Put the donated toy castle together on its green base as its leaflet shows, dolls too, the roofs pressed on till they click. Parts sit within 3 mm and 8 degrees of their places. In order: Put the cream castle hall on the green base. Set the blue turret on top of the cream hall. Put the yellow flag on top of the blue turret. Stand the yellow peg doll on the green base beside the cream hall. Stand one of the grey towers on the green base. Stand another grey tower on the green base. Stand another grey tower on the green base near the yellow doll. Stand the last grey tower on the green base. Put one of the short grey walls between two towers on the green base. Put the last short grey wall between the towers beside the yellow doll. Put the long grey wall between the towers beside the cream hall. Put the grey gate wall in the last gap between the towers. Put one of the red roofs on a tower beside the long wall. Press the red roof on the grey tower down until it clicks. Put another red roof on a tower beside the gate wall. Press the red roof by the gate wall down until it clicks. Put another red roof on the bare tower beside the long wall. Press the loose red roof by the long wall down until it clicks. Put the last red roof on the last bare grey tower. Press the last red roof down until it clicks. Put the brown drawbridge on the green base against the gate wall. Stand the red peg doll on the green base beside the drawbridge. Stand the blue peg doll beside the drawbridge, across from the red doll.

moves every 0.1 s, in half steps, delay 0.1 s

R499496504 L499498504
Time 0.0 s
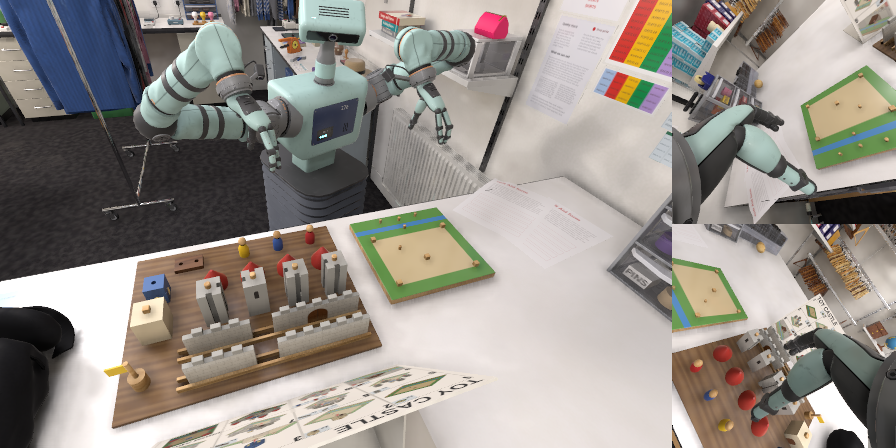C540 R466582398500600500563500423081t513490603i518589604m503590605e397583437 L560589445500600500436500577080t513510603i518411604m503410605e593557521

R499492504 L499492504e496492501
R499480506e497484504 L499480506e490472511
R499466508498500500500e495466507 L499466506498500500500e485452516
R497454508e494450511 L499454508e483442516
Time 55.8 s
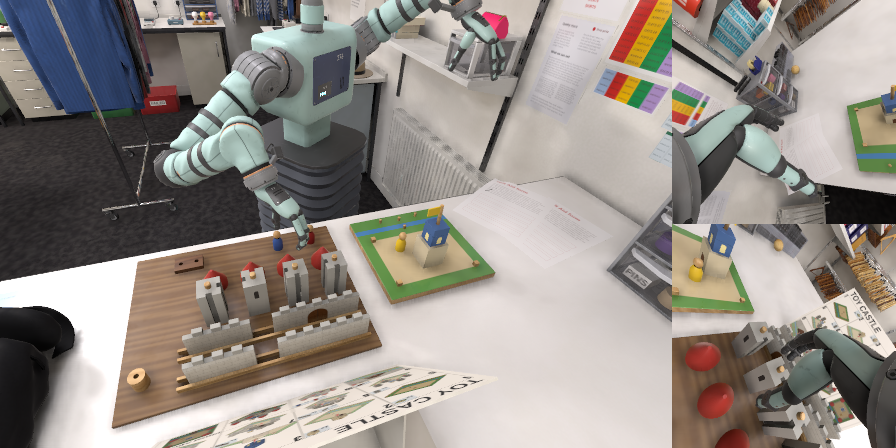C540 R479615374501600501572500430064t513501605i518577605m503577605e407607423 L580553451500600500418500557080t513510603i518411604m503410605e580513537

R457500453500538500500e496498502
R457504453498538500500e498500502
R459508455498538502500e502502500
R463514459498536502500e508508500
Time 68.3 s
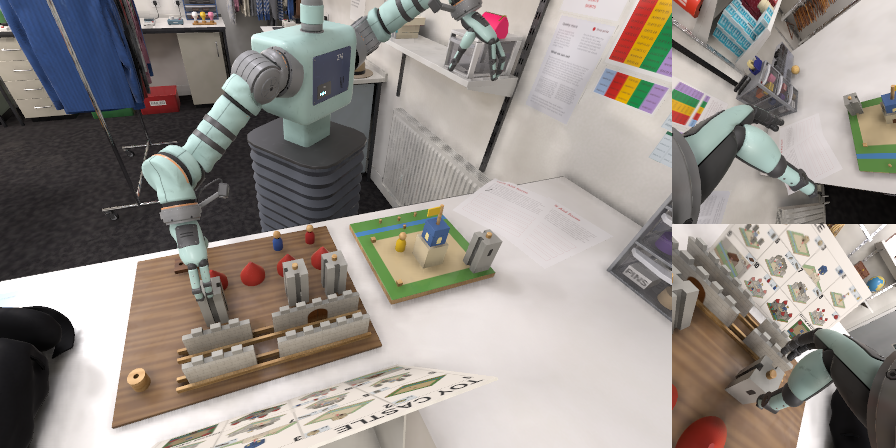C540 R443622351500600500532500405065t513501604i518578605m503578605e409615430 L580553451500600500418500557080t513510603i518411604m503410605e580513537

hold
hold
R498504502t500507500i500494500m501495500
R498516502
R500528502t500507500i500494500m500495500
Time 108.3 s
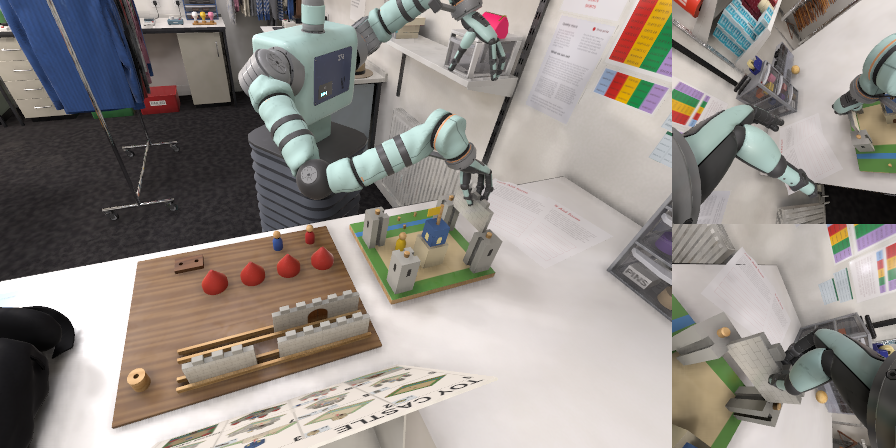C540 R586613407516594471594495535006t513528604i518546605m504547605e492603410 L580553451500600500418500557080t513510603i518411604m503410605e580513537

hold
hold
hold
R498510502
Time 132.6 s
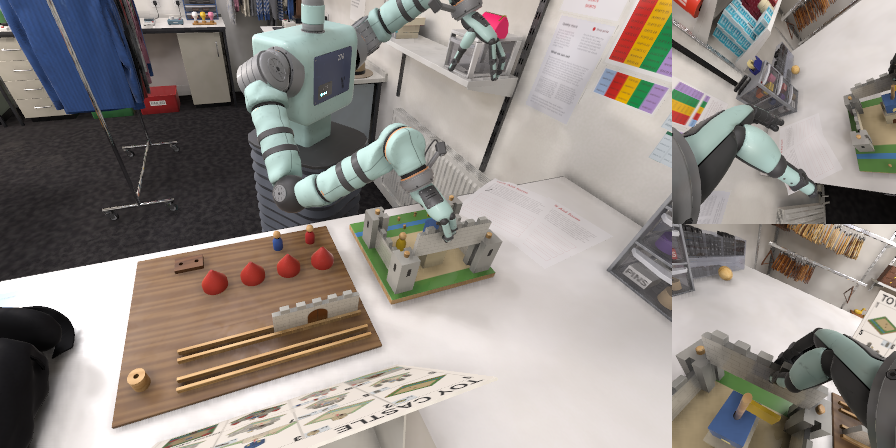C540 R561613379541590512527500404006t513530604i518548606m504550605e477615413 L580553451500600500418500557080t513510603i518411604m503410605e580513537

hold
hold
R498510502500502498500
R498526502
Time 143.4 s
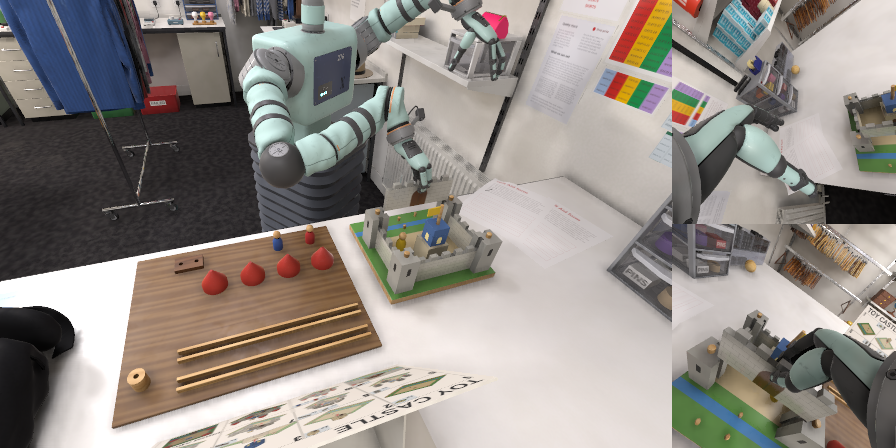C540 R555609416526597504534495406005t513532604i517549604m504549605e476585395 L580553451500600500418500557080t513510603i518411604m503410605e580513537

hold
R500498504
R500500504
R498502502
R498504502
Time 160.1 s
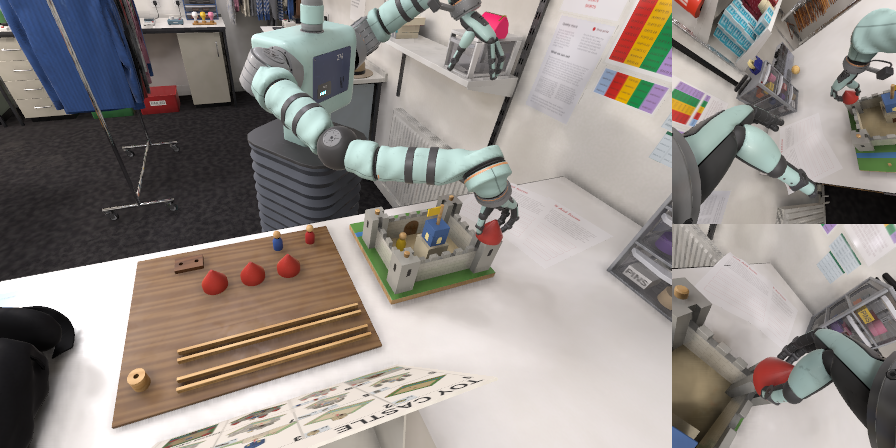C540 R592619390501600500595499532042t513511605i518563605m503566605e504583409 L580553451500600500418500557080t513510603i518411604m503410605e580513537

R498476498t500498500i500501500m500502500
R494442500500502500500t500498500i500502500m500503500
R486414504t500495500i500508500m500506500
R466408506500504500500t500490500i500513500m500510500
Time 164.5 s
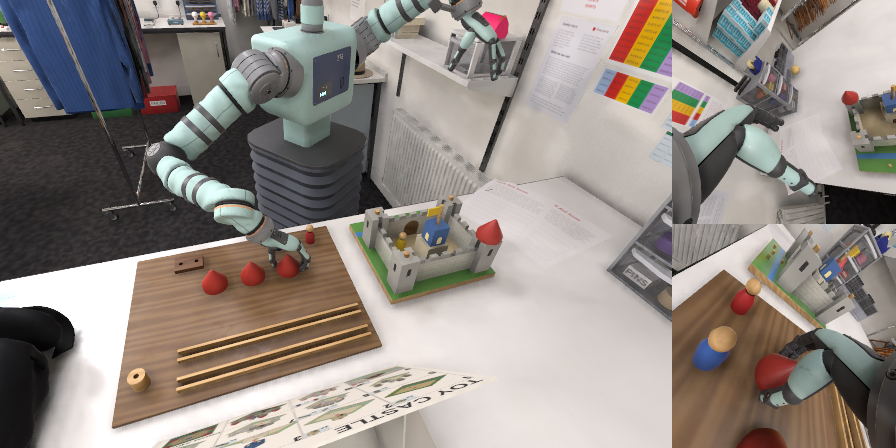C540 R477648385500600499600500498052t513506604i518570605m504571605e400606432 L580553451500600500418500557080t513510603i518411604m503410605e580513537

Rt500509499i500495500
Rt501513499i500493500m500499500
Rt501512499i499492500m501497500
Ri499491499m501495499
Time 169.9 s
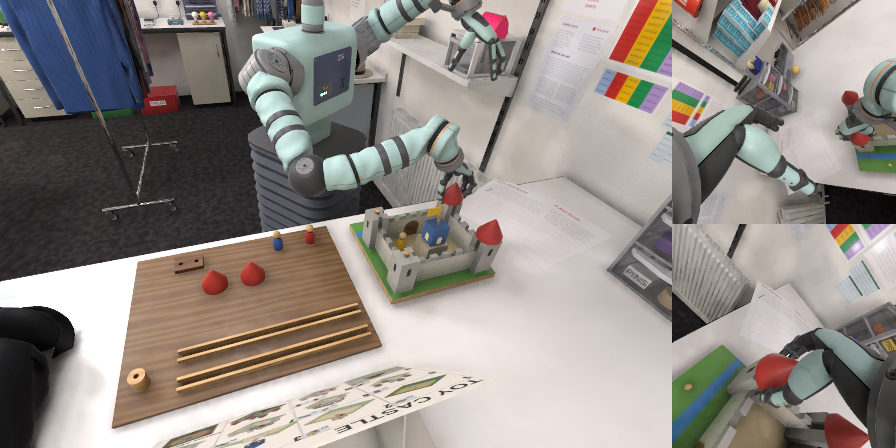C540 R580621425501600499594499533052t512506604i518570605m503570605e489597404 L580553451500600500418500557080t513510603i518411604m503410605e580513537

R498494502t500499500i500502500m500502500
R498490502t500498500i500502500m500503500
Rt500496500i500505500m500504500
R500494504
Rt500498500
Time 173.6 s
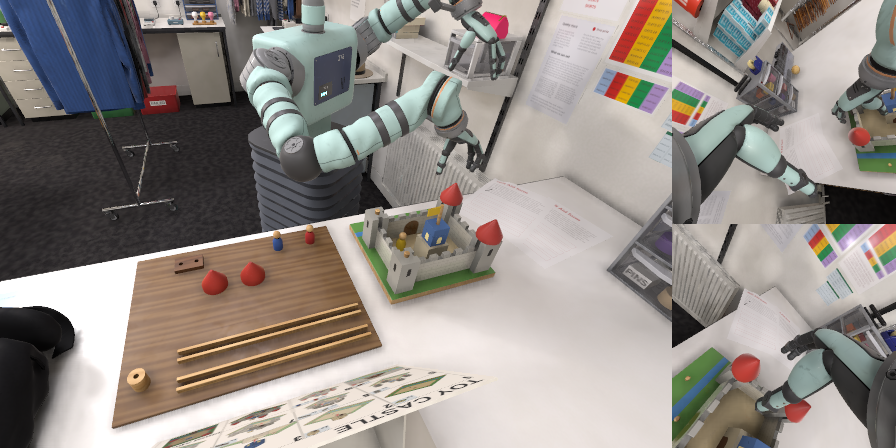C540 R572597416501600499596499527073t512496605i518581606m503581605e484582397 L580553451500600500418500557080t513510603i518411604m503410605e580513537

R429498423500510502500
R431510425500510500500
R431514427500510500500
R427516429500510502500
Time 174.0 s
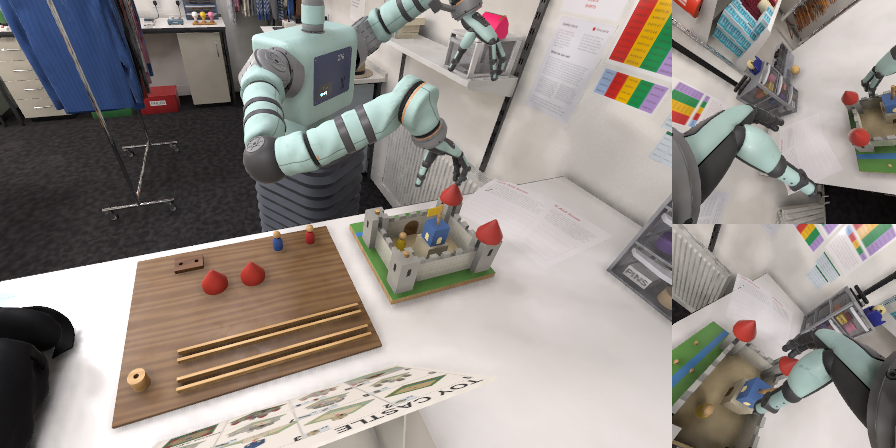C540 R557596399501600499598499520076t512495605i518584605m503583605e467581392 L580553450500600500418500557080t513510603i518411604m503410605e580513537

R423518435500510502500e430508501
R419518441500510502500
R415520447500510502500
R409520455500510502500
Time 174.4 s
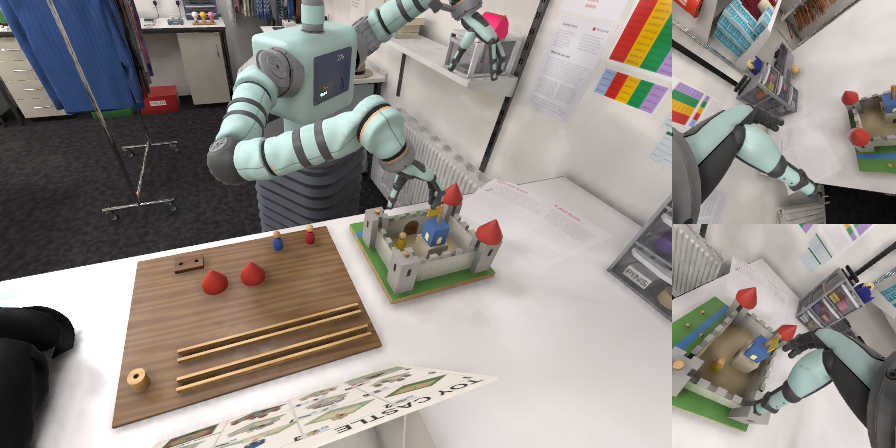C540 R540601384501600500599499512076t512495605i518584605m503583605e450582392 L580553451500600500418500557080t513510603i518411604m503410605e580513537

R405520463500510502500
R402518473498510502500e414496525
R400518483500510502500
R398520491500510502500
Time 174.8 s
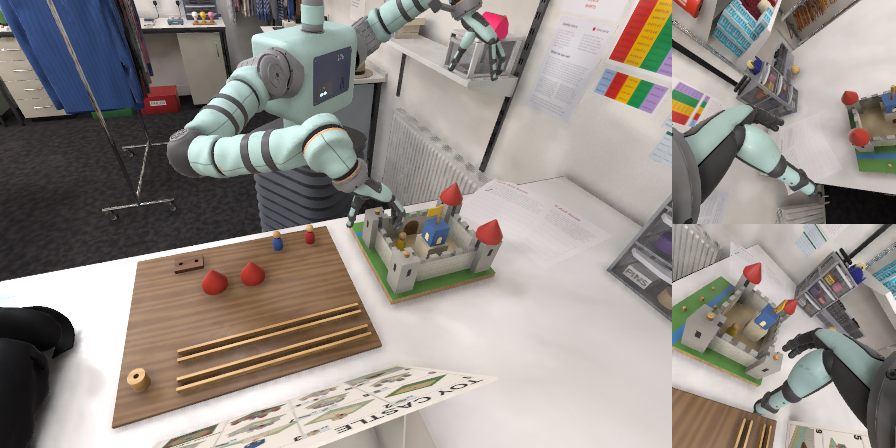C540 R519605374501600499600499504076t512495605i518584605m503583605e430581397 L580553451500600500418500557080t513510603i518411604m503410605e580513537

R398520499500510502500
R398520507500510502500e421516553
R396520511500510502500e427530559
R396522513502510502500
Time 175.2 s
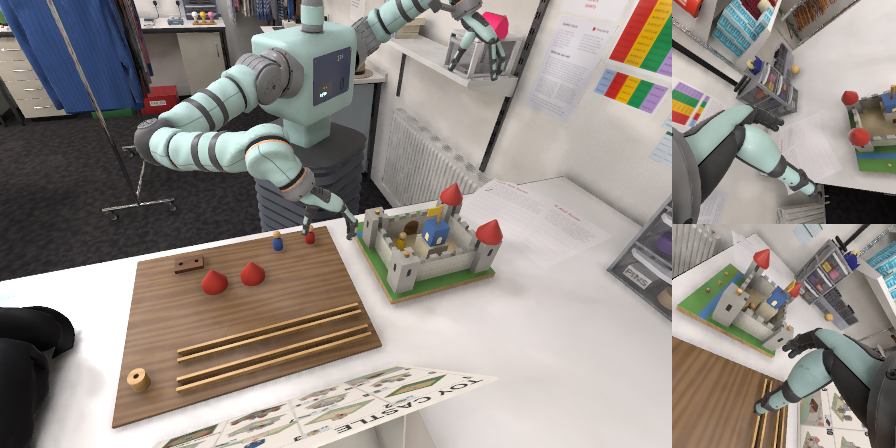C540 R497610373501600499600499497076t512495605i518584605m503583605e411581407 L580553451500600500418500557080t513510603i518411604m503410605e580513537

R398526517502510502500
R402530517500510502500
R404538515500510502500
R412550515502512502500
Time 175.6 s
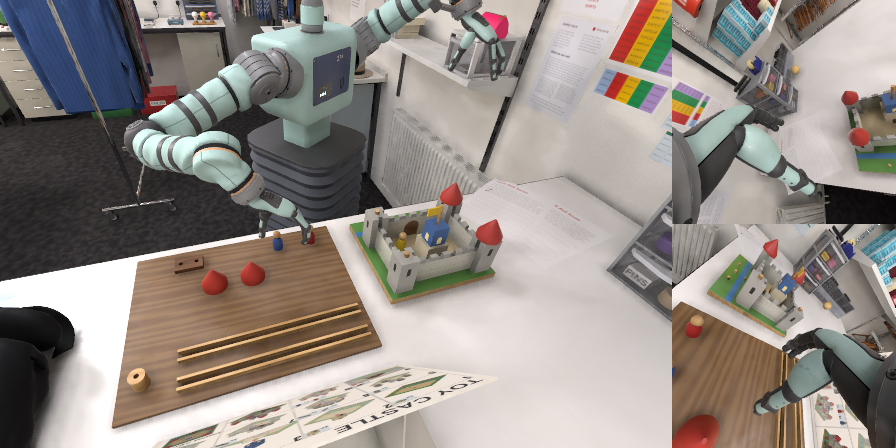C540 R475616376501600499599499489076t512495605i518584605m503583605e397589422 L580553451500600500418500557080t513510603i518411604m503410605e580513537

R424560513502510502500
R446564509500508502500e491544552
R470560508500506502500e503542536
R488542504e508530518
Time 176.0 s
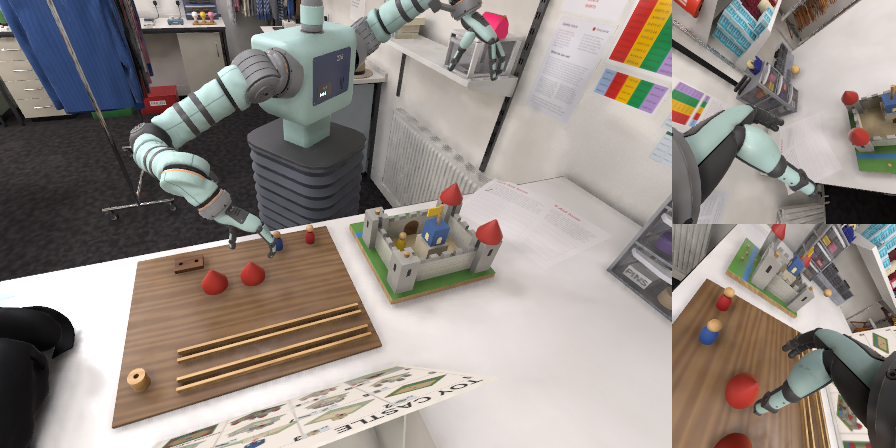C540 R458629378501600499598499482076t512495605i518584605m503583605e392598436 L580553451500600500418500557080t513510603i518411604m503410605e580513537

R498526504
hold
R500500502
hold
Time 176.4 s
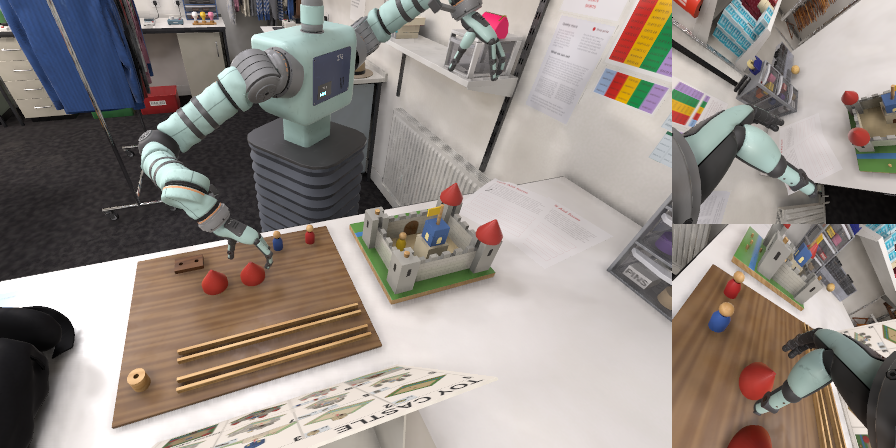C540 R457636378500600500598500481076t512495605i518584605m503583605e393602439 L580553451500600500418500557080t513510603i518411604m503410605e580513537

hold
R500510504t500502500i500495500m500497500
R500524504t500505500i500493500m500495500
R502538502i500493500m500495500
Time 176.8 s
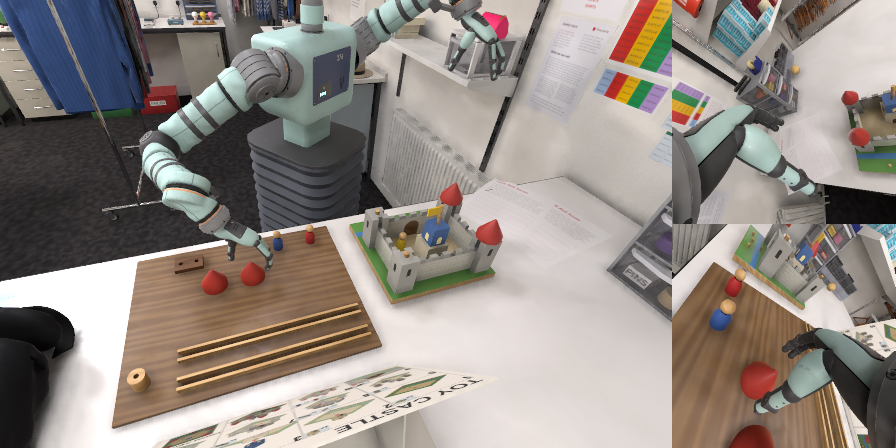C540 R457637378500600500598500481074t512496605i518582605m503583605e393603439 L580553451500600500418500557080t513510603i518411604m503410605e580513537

R502544502t500504500i500493500m500495500
R500536504500502500500t500504500i500493500m500495500
R500522504t500504500i500493500m500495500
Rt500504500i500494500m500495500
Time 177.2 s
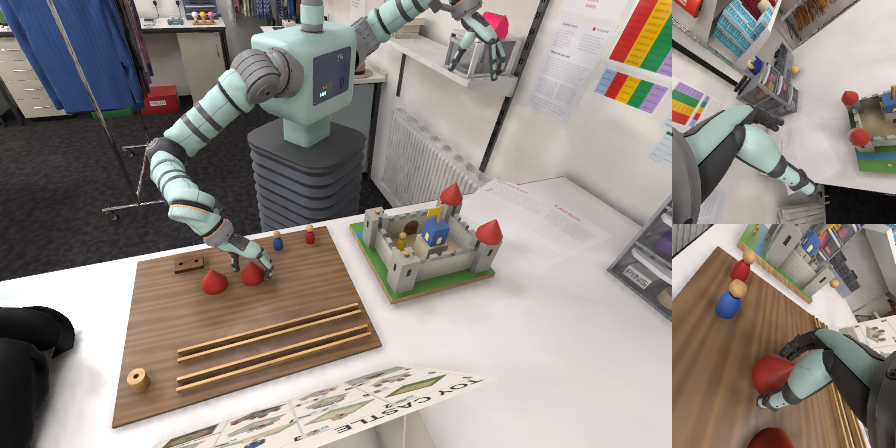C540 R457647378500600500598500480059t512502605i518572605m503575605e395608441 L580553451500600500418500557080t513510603i518411604m503410605e580513537

Rt500504500i500494500m500495500
Rt500504500i500499500m500495500
R500498502t500499500m500495500
Rm500495500
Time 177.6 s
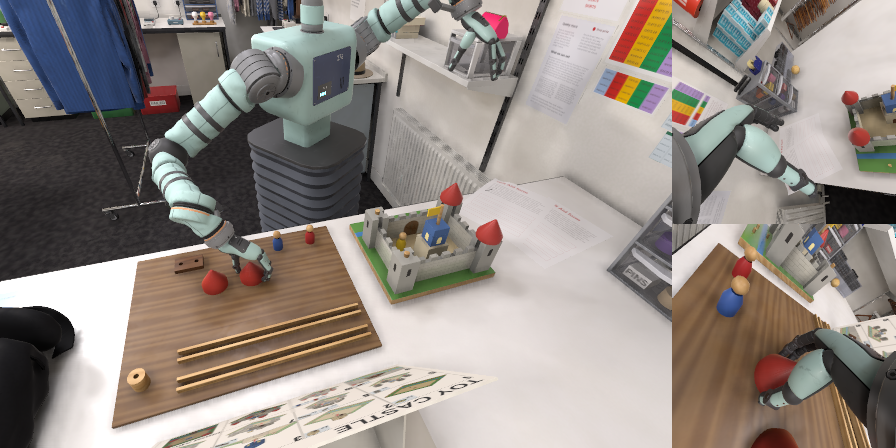C540 R457648378500600500598500480052t512504605i518569605m503569605e396609442 L580553451500600500418500557080t513510603i518411604m503410605e580513537

Rt500502500i499499500m501500500
Rt501508500i499496500
Rt501512500i500494500m500499500
R500494504t501512500i500493500m500497500
R500482502t500512499i500492499m500495499
R504470502500498500500i500491499
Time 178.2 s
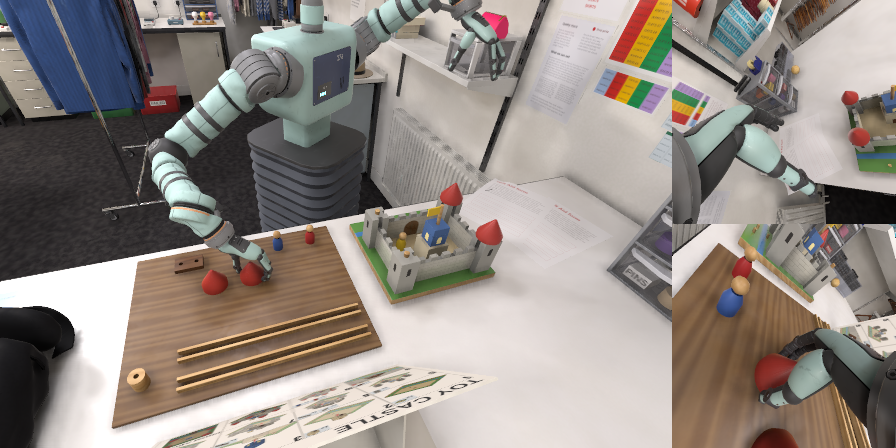C540 R457647378500600500598500480050t513506605i518568605m503568606e396609442 L580553451500600500418500557080t513510603i518411604m503410605e580513537

R526454502500494500500
R550444499500490500500
R572444497500486500500e523480440
R588448497500484500500
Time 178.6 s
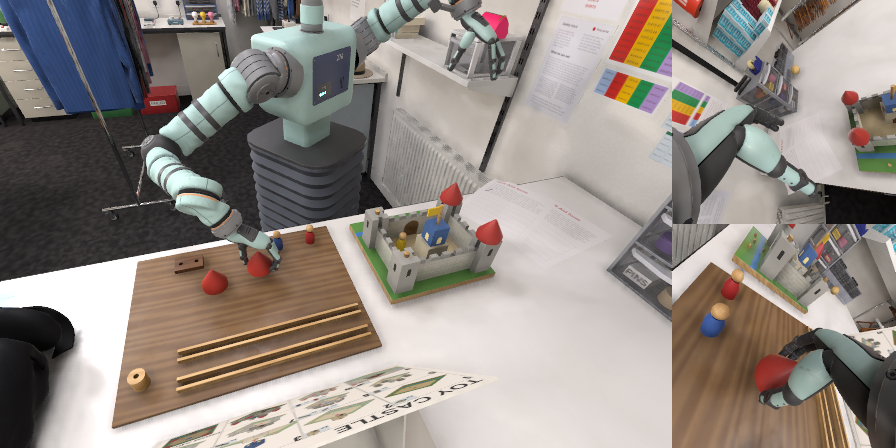C540 R465638377500600500599500486050t512506604i518567605m504568605e396604436 L580553451500600500418500557080t513510603i518411604m503410605e580513537

R594454497500482500500
R596458495500482498500
R596458495500482498500
R596460497500484498500e567484433
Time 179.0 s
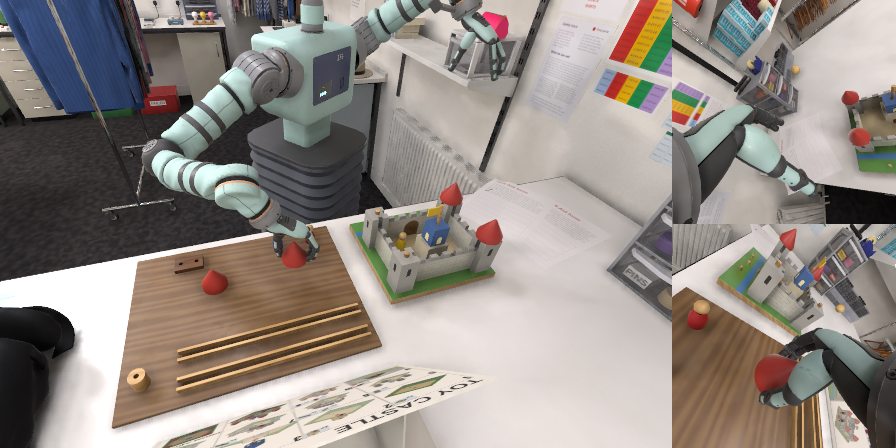C540 R483630376499600500600501497050t512506604i518567605m504568605e405598420 L580553450500600500418500557080t513510603i518411604m503410605e580513537

R596462497500484498500e575490439
R598462497498482498500t502512500e581488443
R600464497498482498500e589488447
R600464497500482498500e595490453
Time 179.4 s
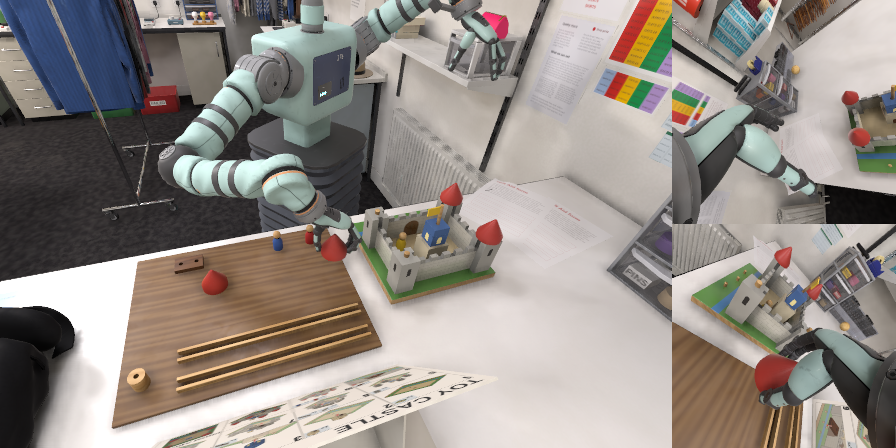C540 R507621375499600500599501512050t513505604i518567605m504568605e421594406 L580553451500600500418500557080t513510603i518411604m503410605e580513537

R600466497500482498500e601496461
R600468497498482498500e604496469
R596474497498484498500e604496479
R590480499498486498500e600496487
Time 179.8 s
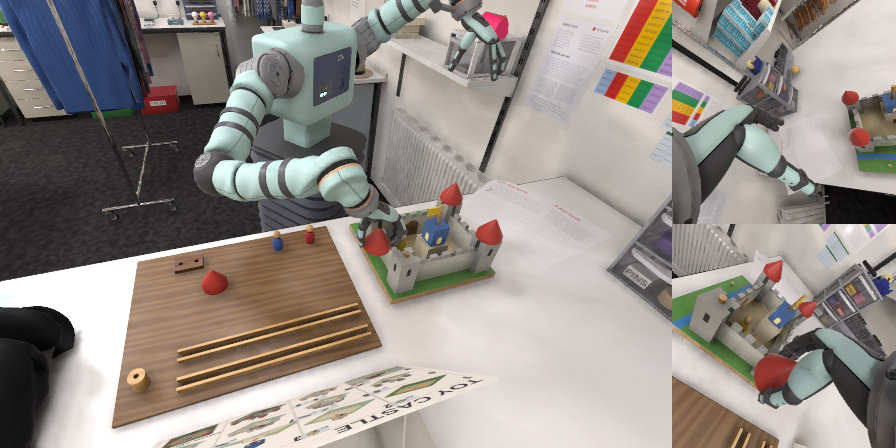C540 R529615373499600500597501525050t513505605i518567605m504568605e442592396 L580553450500600500418500557080t513510603i518411604m503410605e580513537

R572494501500488498500
R550508503500492498500
R526516502498496498500
R506516502
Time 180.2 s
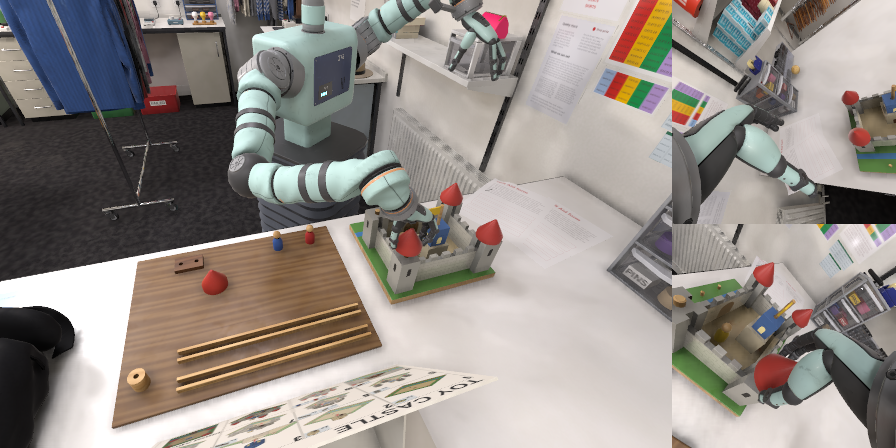C540 R542615373499600501595501532050t513505605i518567605m504568605e460592395 L581553451500600500418500557080t513510603i518411604m503410605e580513537

R500508504
hold
R500498504
hold
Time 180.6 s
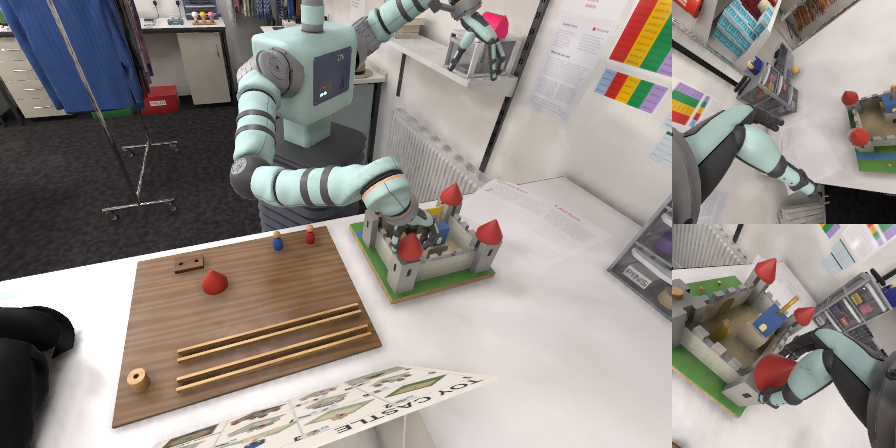C540 R543617372500600500594500533050t513505605i518567605m504568605e461593396 L580553451500600500418500557080t513510603i518411604m503410605e580513537

hold
R496498504
R494500504500502500500
R496504504
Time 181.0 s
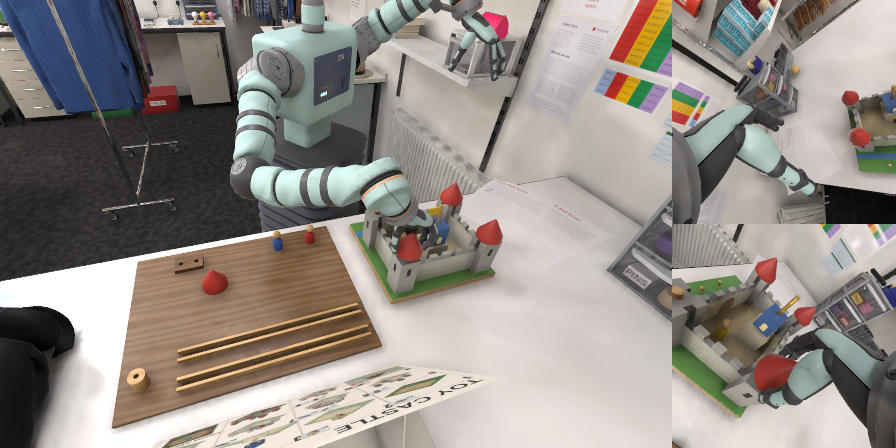C540 R543618373500600500594500533050t513505605i518567605m504568605e460593396 L580553451500600500418500557080t513510603i518411604m503410605e580513537

R498506504
R498506504
R500506504t500512499
R500508504
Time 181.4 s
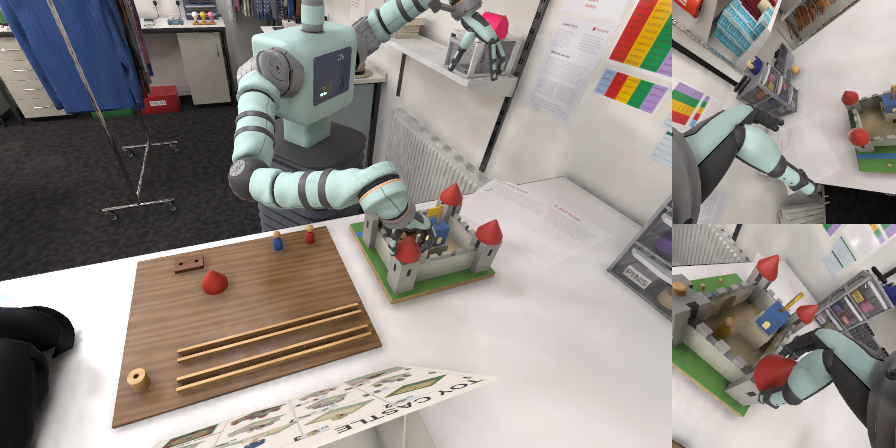C540 R542620373500600500595500532050t513505605i518567605m504568605e459595396 L580553451500600500418500557080t513510603i518411604m503410605e580513537

R498508502
R498502502
R498500502500500502500
hold
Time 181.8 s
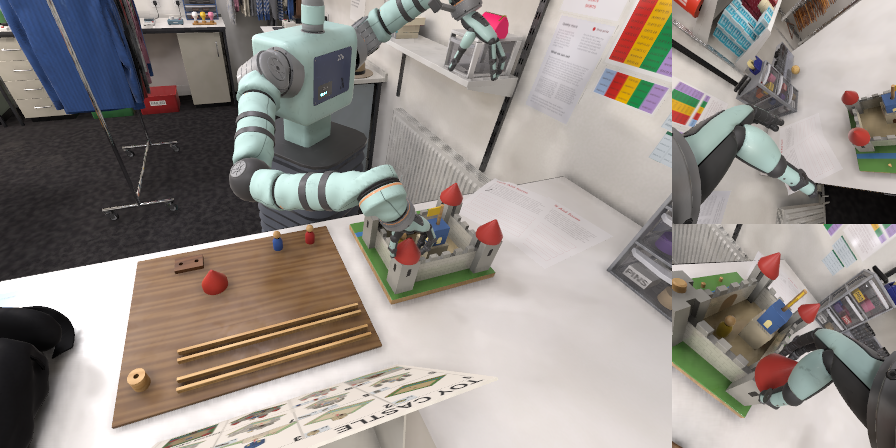C540 R542621373500600500595500532049t513506604i518567605m504568605e459595396 L580553451500600500418500557080t513510603i518411604m503410605e580513537

hold
R500498502t500506500i499496500m500498500
Rt500501500i500500501m500500501
R498498504t500499500i500501500m500501500
R498496504t500499500i500501500m500502500
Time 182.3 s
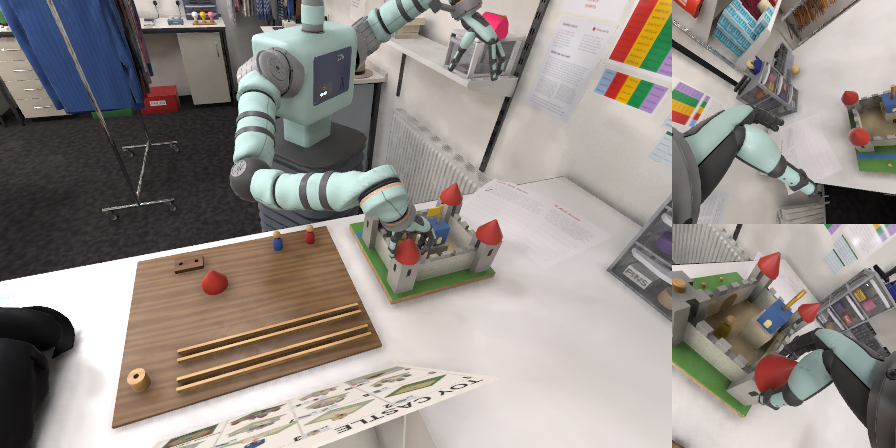C540 R542621373499600500595501532052t513504604i518568606m504568606e460595396 L580553451500600500418500557080t513510603i518411604m503410605e580513537

R500492502t500498500i500502499m500502499
R500490504t500497500i500503500m500503500
R498490504t500496500i500507500m500506500
Rt500498500
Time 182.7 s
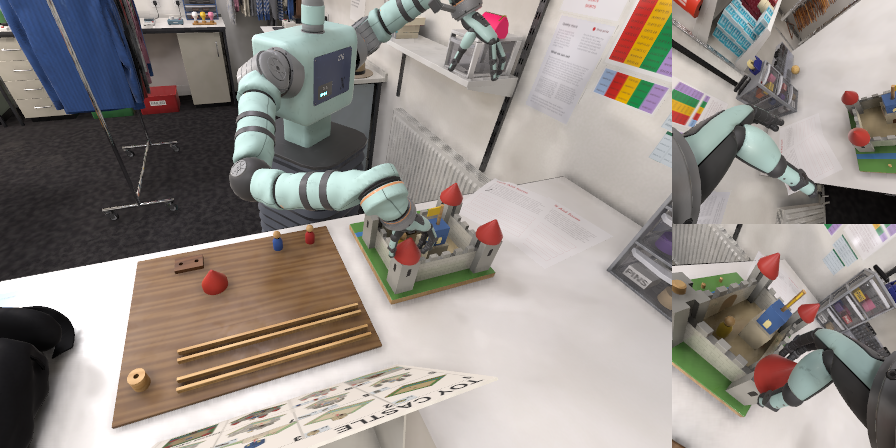C540 R542620373499600500595501532057t513502604i518571605m503571605e460595396 L580553451500600500418500557080t513510603i518411604m503410605e580513537

Rt500501500
hold
Rt500504500i499497500m500497500
R500486504t500509500i499491500m500491500
R500476504t500514500i500488500m500488500
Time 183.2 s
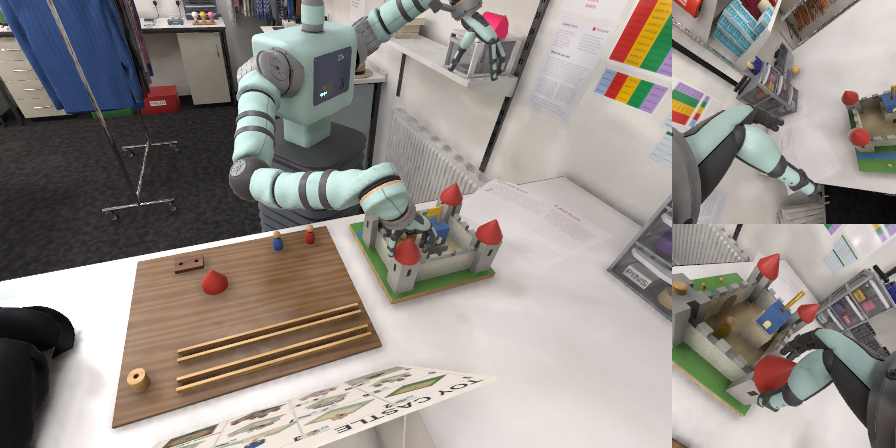C540 R542620373499600500595501532058t513503604i518574605m503574605e460594396 L580553451500600500418500557080t513510603i518411604m503410605e580513537

R500474504t500513500i500488500m500489500
R500476502t500505500i500498500m500499500
R500482502t501514498i500492499m500496499
R498488504t502525493i499484496m500491498
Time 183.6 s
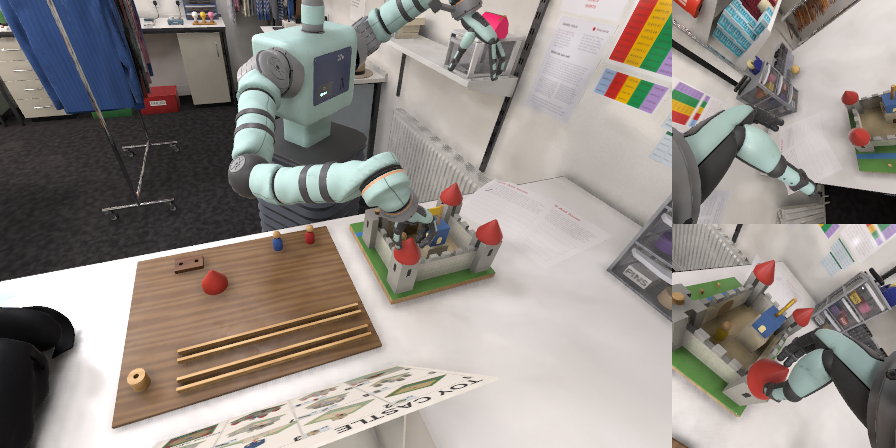C540 R542616373499600500595501532035t513515604i518563605m504563605e460592395 L580553451500600500418500557080t513510603i518411604m503410605e580513537

Rt503528490i499481494m500488497
Rt499493502i500503501m500501501
R500504502t499489502i501505501
R502510502t499487503i501507502
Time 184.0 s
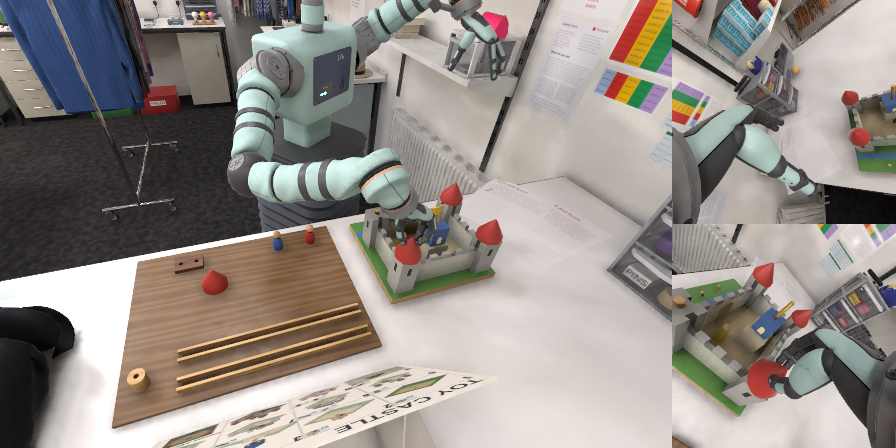C540 R542614373499600500595501532021t513524603i517557605m503559605e460591395 L580553451500600500418500557080t513510603i518411604m503410605e580513537

R502516502t499491501i500503500
R500518502i499500500
R498520504t500499500i500499500
R498524504t500503500
